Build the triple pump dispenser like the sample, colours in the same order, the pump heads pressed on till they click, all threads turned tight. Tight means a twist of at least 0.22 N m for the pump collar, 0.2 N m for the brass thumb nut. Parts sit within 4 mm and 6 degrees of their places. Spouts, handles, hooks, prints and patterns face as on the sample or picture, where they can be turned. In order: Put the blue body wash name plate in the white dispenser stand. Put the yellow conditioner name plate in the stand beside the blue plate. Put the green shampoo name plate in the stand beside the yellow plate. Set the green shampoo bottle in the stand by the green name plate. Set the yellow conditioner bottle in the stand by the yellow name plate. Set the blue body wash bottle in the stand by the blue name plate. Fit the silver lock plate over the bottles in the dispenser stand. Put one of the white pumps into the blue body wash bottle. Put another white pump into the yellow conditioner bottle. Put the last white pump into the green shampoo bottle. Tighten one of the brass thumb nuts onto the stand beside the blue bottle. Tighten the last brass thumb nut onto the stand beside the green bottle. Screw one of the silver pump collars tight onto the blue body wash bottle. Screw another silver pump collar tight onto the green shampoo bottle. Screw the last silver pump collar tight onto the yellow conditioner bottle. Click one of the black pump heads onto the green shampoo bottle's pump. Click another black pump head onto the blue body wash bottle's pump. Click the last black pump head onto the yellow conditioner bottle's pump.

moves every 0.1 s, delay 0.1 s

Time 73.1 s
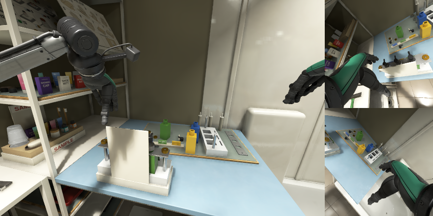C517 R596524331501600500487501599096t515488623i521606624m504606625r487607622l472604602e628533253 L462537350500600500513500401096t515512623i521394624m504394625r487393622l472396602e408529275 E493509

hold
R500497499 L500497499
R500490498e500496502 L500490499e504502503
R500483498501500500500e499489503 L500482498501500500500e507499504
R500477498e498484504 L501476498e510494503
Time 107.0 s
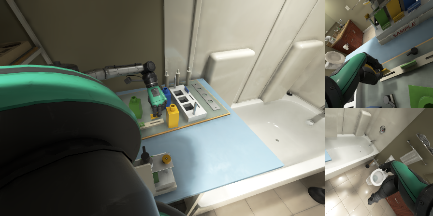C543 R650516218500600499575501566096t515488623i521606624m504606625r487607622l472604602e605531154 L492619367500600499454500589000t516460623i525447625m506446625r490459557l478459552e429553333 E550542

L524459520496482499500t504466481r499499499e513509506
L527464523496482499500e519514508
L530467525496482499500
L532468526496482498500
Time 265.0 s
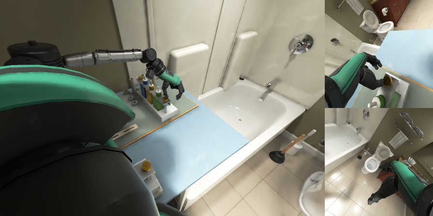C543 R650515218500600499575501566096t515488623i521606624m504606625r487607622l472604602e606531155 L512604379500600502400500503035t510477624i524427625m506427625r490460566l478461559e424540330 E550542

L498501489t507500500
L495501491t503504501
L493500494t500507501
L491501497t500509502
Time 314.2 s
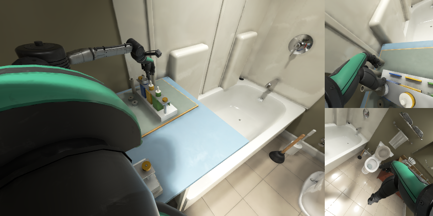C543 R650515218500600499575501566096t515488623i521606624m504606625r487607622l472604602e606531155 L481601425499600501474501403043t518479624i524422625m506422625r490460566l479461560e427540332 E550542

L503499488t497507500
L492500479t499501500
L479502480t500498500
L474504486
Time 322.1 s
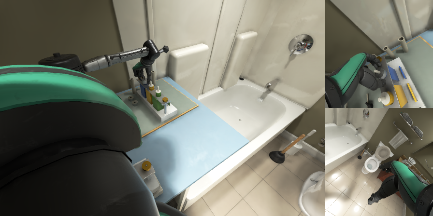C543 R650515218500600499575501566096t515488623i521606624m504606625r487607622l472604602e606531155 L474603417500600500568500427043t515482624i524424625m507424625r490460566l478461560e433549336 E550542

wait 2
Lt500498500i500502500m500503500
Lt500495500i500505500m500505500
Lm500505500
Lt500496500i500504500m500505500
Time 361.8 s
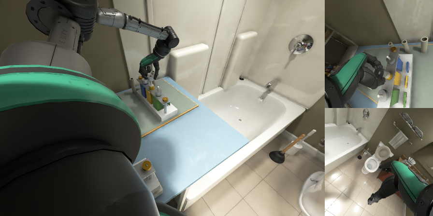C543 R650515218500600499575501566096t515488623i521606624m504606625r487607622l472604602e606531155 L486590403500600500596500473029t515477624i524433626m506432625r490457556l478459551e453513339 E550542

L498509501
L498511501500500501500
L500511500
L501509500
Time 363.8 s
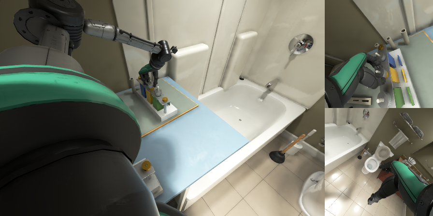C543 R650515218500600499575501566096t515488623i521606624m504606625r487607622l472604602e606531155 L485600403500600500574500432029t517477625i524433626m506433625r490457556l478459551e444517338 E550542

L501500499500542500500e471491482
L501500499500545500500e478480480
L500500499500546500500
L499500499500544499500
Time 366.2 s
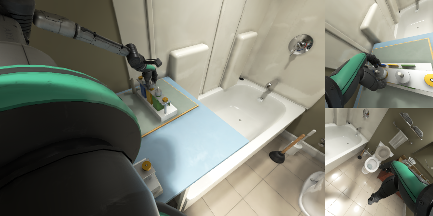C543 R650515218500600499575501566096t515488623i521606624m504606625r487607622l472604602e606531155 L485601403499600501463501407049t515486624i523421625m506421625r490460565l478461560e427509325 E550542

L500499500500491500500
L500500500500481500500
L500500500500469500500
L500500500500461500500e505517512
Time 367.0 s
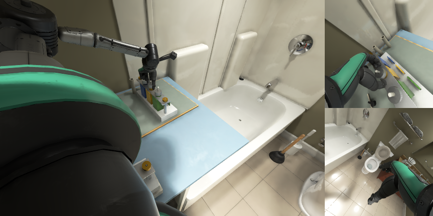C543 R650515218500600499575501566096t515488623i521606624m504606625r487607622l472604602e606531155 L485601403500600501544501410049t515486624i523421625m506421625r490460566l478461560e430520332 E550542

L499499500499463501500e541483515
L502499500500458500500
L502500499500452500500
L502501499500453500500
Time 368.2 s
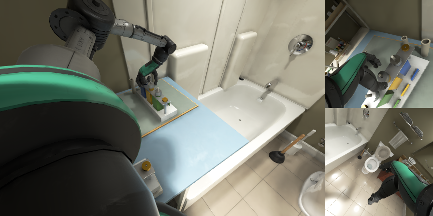C543 R650515218500600499575501566096t515488623i521606624m504606625r487607622l472604602e606531155 L482600401501600500599499515056t517492625i523421625m506421625r490460566l478461560e459520342 E550542

L492499490t498491500
L489499493t498488499
L487500496t500487499
L486501500t502486499
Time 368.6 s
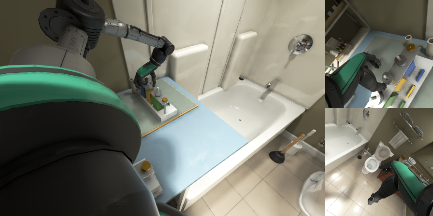C543 R650516218500600499575501566096t515488623i521606624m504606625r487607622l472604602e605531155 L479600397501600500599499514055t511491624i523421625m506421625r490460566l478461560e454519342 E550542

L487501503t505487500
L489501507t508490500
L492501510t507495500
L496501511t508498500
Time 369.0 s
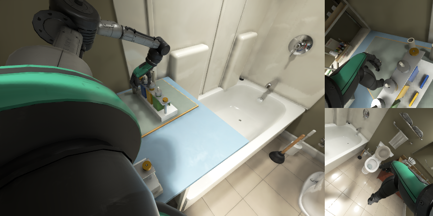C543 R650515218500600500575501566096t515488623i521606624m504606625r487607622l472604602e606531155 L475600399501600500599499514042t511478624i523421625m506421625r490460566l478461560e451519341 E550542

L499500512t507502500
L502500511t504504501
L505500509t503507501
L508500507t501508501
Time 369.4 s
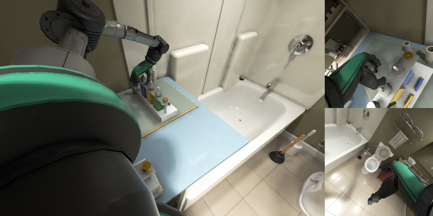C543 R650515218500600499575501566096t515488623i521606624m504606625r487607622l472604602e606531155 L474600403500600500599500514041t519477624i523421625m506421625r490460566l478461560e454520342 E550542

L510500505t499509501
L512500502t497511501
L512500499t495512501
L511500495t493512500
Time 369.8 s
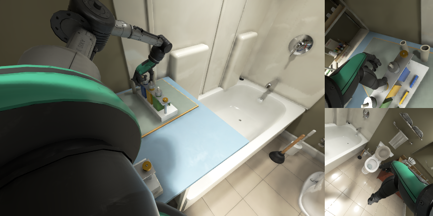C543 R650515218500600499575501566096t515488623i521606624m504606625r487607622l472604602e606531155 L478600405500600500599500515044t522480624i523421625m506421625r490460566l478461560e459521343 E550542

L510500492t491511500
L507500489t490507500
L504500488t490502500
L499500488t493498500
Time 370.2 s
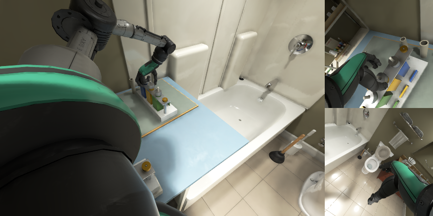C543 R650515218500600499575501566096t515488623i521606624m504606625r487607622l472604602e605531155 L481601402500600500599500514057t515493625i523421625m506421625r490460566l478461560e460520343 E550542

L496499489t496495500
L494500492t499494500
L492500494t501493500
L490500496t503493500
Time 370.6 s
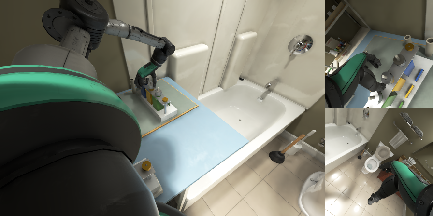C543 R650515218500600499575501566096t515488623i521606624m504606625r487607622l472604602e606531155 L480601398501600500599499514055t509491624i523421625m506421625r490460566l478461560e456519342 E550542

L489501498t504492499
L489500502t506491499
L489500505t507491500
L490500509t509493500
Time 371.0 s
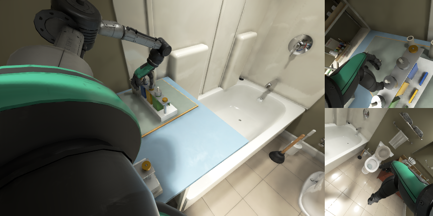C543 R650515218500600500575501566096t515488623i521606624m504606625r487607622l472604602e605531155 L476601398500600500599500514050t508486623i523421625m506421625r490460566l478461560e451519341 E550542

L493500512t510495500
L497501513t510499501
L502501513t509503501
L505500511t506506501
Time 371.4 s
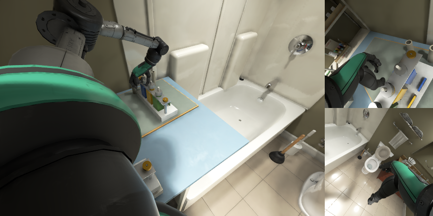C543 R650515218500600499575501566096t515488623i521606624m504606625r487607622l472604602e606531155 L474601401500600500599500514041t516477623i523421625m506421625r490460566l478461560e452520342 E550542

L508500509t504508501
L510500507t501509501
L512500504t498510501
L513500500t496510501
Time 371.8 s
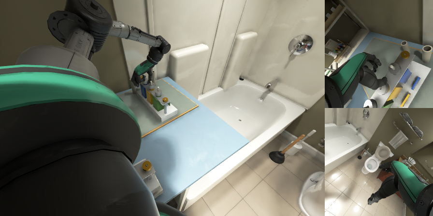C543 R650515218500600499575501566096t515488623i521606624m504606625r487607622l472604602e606531155 L476601405500600500599500514043t522479624i523421625m506421625r490460566l478461560e457521343 E550542

L513501497t494511501
L511501494t491511500
L509500491t490508500
L506500488t489504499
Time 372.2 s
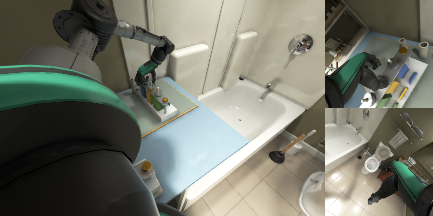C543 R650515218500600499575501566096t515488623i521606624m504606625r487607622l472604602e606531155 L480601404500600500599500515054t521490625i523421625m506421625r490460566l478461560e460521343 E550542

L502500488t490499499
L497500489t494496500
L495499491t498494500
L493500493t500493500
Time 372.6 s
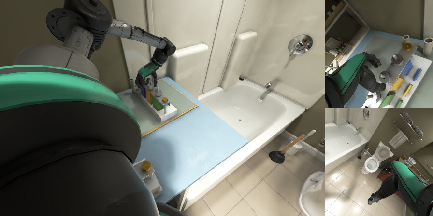C543 R650515218500600499575501566096t515488623i521606624m504606625r487607622l472604602e606531155 L481601399500600500599500514057t510493624i523421625m506421625r490460566l478461560e457519342 E550542

L491500495t502492500
L489500498t503492500
L488501500t505492500
L489501504t507491500
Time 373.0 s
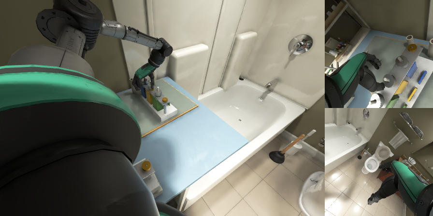C543 R650515218500600499575501566096t515488623i521606624m504606625r487607622l472604602e605531155 L477601397501600500599499514053t508489624i523421625m506421625r490460566l478461560e452519341 E550542

L490500508t508492500
L493500511t509494501
L496501512t510498501
L500501513t510502501
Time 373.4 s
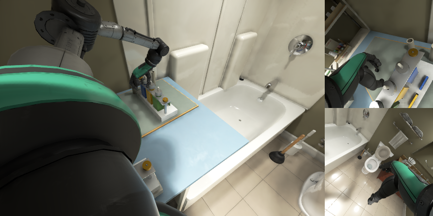C543 R650515218500600500575500566096t515488623i521606624m504606625r487607622l472604602e606531155 L474601400500600500599500514042t511478624i523421625m506421625r490460566l478461560e452520342 E550542

L503500512t507505501
L504500508t505507501
Lt502509501
Lt500509500
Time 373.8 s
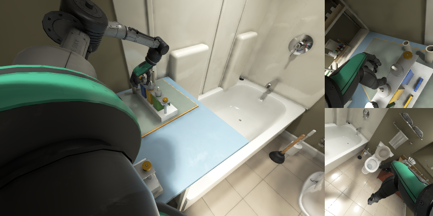C543 R650515218500600499575501566096t515488623i521606624m504606625r487607622l472604602e606531155 L474601403500600500599500514042t520478624i523421625m506421625r490460566l478461560e455521342 E550542

Lt499510500
Lt497511500
Lt496512500
Lt495512500
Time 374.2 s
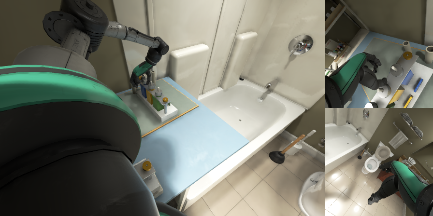C543 R650515218500600499575501566096t515488623i521606624m504606625r487607622l472604602e606531155 L474602403500600500599500514044t520480624i523421625m506421625r490460566l478461560e455521342 E550542

Lt495513500
L507499502t494513500
L511499504t493514500
L515500504t493515500
L516500501t491515500
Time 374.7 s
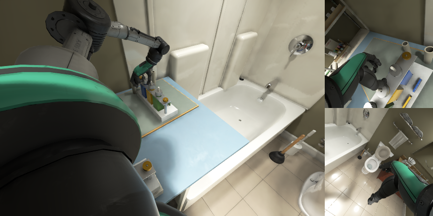C543 R650515218500600499575500566096t515488623i521606624m504606625r487607622l472604602e606531155 L475602404500600500599500515045t519481624i523421625m506421625r490460566l478461560e457521343 E550542

L515500496t490513500
L513499493t489509500
L509499491t490502500
L506500491t495497500
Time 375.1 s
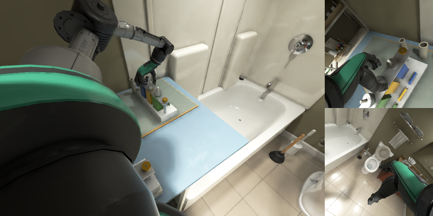C543 R650515218500600499575501566096t515488623i521606624m504606625r487607622l472604602e605531155 L480602404500600500599500515061t513497624i523421625m506421625r490460566l478461560e460521343 E550542

L510502495t504491500
L515505500t506490500
L513504502t506492500
hold
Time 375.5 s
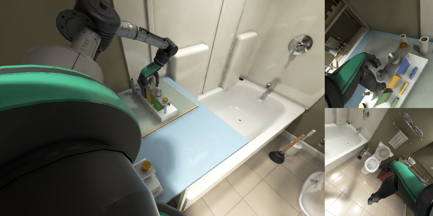C543 R650515218500600499575501566096t515488623i521606624m504606625r487607622l472604602e606531155 L485603402500600500599500514053t512489624i523421625m506421625r490460566l478461560e463521343 E550542

hold
hold
hold
hold
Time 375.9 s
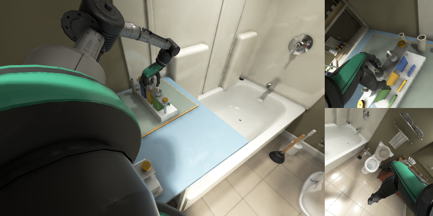C543 R650515218500600499575501566096t515488623i521606624m504606625r487607622l472604602e606531155 L486603402500600500599500514049t515485624i523421625m506421625r490460566l478461560e464521344 E550542

L492498499
L485495497
L487496494
L493498491
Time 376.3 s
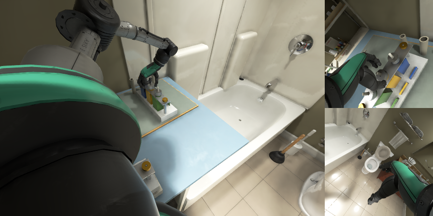C543 R650515218500600499575501566096t515488623i521606624m504606625r487607622l472604602e605531155 L483603402500600500599500514050t515486624i523421625m506421625r490460566l478461560e460520343 E550542

L494499490t499494500
L492499490t498491500
L489500493t498489499
L487500496t500488499
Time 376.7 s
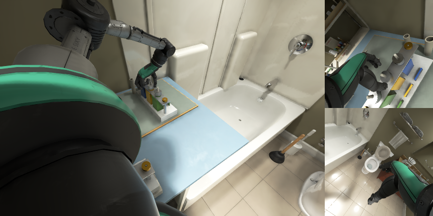C543 R650516218500600499575501566096t515488623i521606624m504606625r487607622l472604602e605531155 L480602398501600500599499514056t515492625i523421625m506421625r490460566l478461560e455519342 E550542

L486500500t502487499
L487500503t505489499
L489501507t506491500
L492500510t506495500
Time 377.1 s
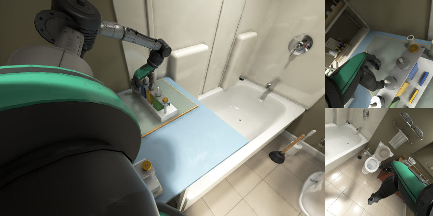C543 R650515218500600500575501566096t515488623i521606624m504606625r487607622l472604602e606531155 L476602397501600500599499514046t511482623i523421625m506421625r490460566l478461560e451520341 E550542

L496500511t505500501
L498500511t503504501
L494500508t503507501
L491500506t501507501
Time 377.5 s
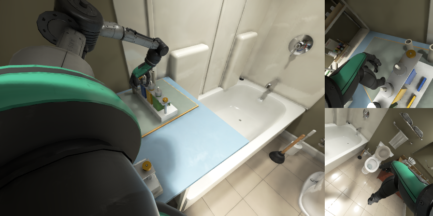C543 R650515218500600499575501566096t515488623i521606624m504606625r487607622l472604602e606531155 L473602401501600500599499514041t517477624i523421625m506421625r490460566l478461560e453520342 E550542

L499500512t499505500
L512500517t498503500
L523500512t498502500
L529500502
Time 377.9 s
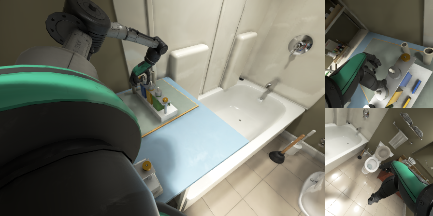C543 R650515218500600499575500566096t515488623i521606624m504606625r487607622l472604602e606531155 L474602407501600500599499514048t517484624i523421625m506421625r490460566l478461560e458522343 E550542

L527502490
L522504482
L511503486
L503501495
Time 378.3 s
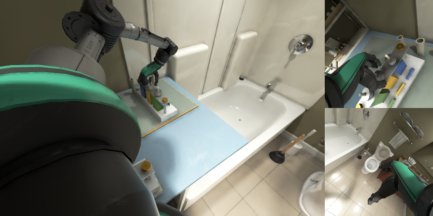C543 R650515218500600499575501566096t515488623i521606624m504606625r487607622l472604602e605531155 L485603403500600500599500514049t516485625i523421625m506421625r490460566l478461560e464522344 E550542

hold
L500500500
Lt499497500i500502500m500503500
Lt500495499m500503499
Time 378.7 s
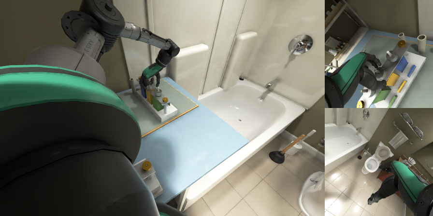C543 R650515218500600499575501566096t515488623i521606624m504606625r487607622l472604602e606531155 L486604402500600500599500514049t516485625i523421625m506421625r490460566l478461560e464521344 E550542

L500499500t501485497i500507499m500507498r500500497l501499498
Lt500497500i500504500m500504500r499500500l501500500
Lt499499501i500504501m500504501r500500501
Lt499505501i500503501m500503501
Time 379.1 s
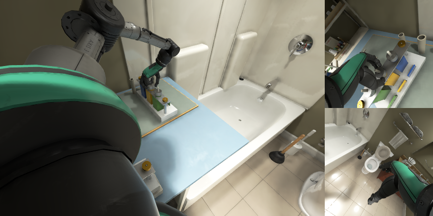C543 R650515218500600499575501566096t515488623i521606624m504606625r487607622l472604602e606531155 L486603402501600500599499514035t516476623i523426625m506426624r490460565l479461559e464521344 E550542

Li500505500m500505500
Li500506500m500505500
Li500506500m500505500
Lt501493499i500503499m500503499
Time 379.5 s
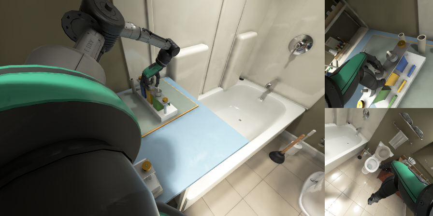C543 R650515218500600499575501566096t515488623i521606624m504606625r487607622l472604602e606531155 L486604402500600500599500514035t515481624i523431626m506431625r490460566l479461560e464521344 E550542

Lt502480496i499508497m500508497r500500497l500500498
Lt503468490i498514495m500513494l500500497
L501499500500501500500t503466488i498517494m500516493r500500497l501500497
L501499500500507500500t503467488i498519494m499518493r500500497l501499497
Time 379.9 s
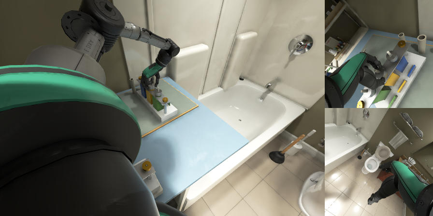C543 R650515218500600499575501566096t515488623i521606624m504606625r487607622l472604602e606531155 L486604402500600500599500514028t515476624i524433625m506433625r490460564l479461558e464521344 E550542

L501499500500515500500t503467488r500500497
L500499500500526500500r500500497l500500498
L500499500500535500500r500500497l500500498
L500499500500538500500
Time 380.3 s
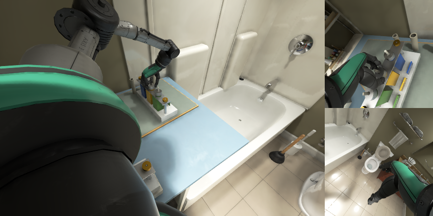C543 R650515218500600499575501566096t515488623i521606624m504606625r487607622l472604602e606531155 L486603402500600500600500492027t515475624i525434625m505434625r490460561l479460555e460519343 E550542

L500499499500537500500r500499497l500499498
L501499499501530500500
L501499499501521500500
L501499500500516500500r499499499l500499499
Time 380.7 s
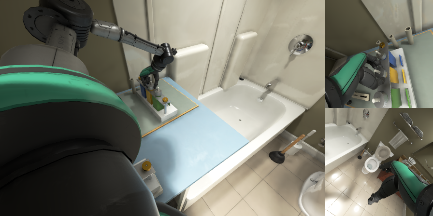C543 R650515218500600499575501566096t515488623i521606624m504606625r487607622l472604602e606531155 L486603402499600500582501443026t515475624i525434625m505434625r490459557l479460552e447518339 E550542

L501499500500513500500
L501499499500507500500
Lm501517492r500498499
L501499500500500500500
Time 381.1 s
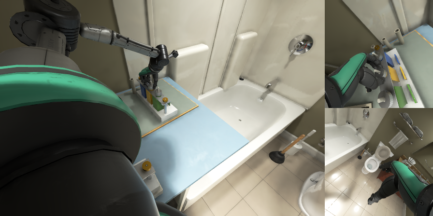C543 R650515218500600499575501566096t515488623i521606624m504606625r487607622l472604602e606531155 L486603402499600500570501428026t515475624i525434625m505434625r490458556l478459551e441519337 E550542

hold
L501499500500501499500
L500499500500510499500e490502496
L500499500500520500500
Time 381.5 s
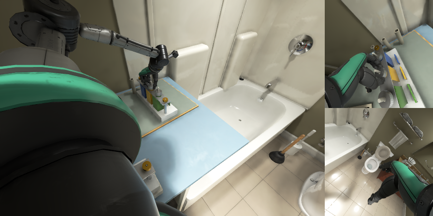C543 R650515218500600499575501566096t515488623i521606624m504606625r487607622l472604602e606531155 L486603402499600500569501427027t515475624i525434625m506434625r490457556l478459551e441519337 E550542

L500499500500524500500
L500499499500523500500
L500499499500515500500
hold
